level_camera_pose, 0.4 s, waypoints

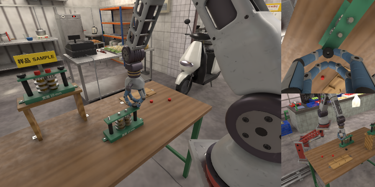R -33 390 605, 1 100 0, -96 1 27, 24, tips 18 -20 146, 18 20 146, -18 7 142, -18 -7 142. Base. Camera 516, -1 49 87, 100 2 0
R492598401501600500404501527024t500500500i500500500m500500500r500500500 B500500500

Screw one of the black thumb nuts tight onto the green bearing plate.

R495598398501600500467500594009t500511496i500483494m500498499r500502499
